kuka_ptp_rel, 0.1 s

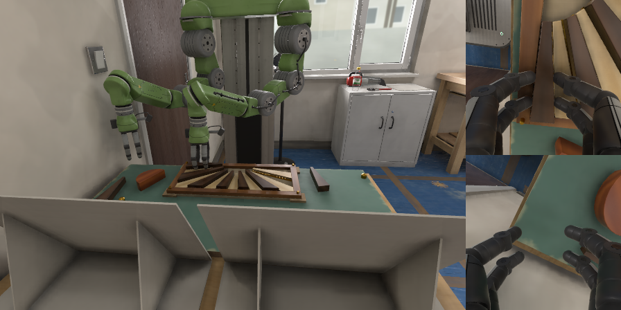R joints 31 -22 82 55 116 153 54, 420 -397 94, 0 0 -100, 85 52 0, 51, tips 19 -34 146, 18 34 146, -18 34 147, -18 -34 147. L joints -44 4 52 55 125 142 -4, 419 -137 53, 0 -2 -100, 99 12 0, 19, tips 18 18 145, 18 -17 145, -18 -21 146, -18 22 146. Torso joints 693. Base. Camera 1261 111 472, -90 -14 -41, -13 99 -4

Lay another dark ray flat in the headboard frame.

R: PTP_REL {A1 -0.01, A2 -0.06, A3 0.05, A4 0.04, A5 -0.02, A6 0.02, A7 -0.01}
R: GRIP(51.0)
L: PTP_REL {A1 0.03, A2 -0.38, A3 0.80, A4 -0.06, A5 -0.53, A6 0.70, A7 -0.55}
L: GRIP(23.4)
L: SET_index({index_x 0.0, index_y -1.6, index_z 0.0})
L: SET_ring({ring_x 0.0, ring_y 2.2, ring_z 0.1})
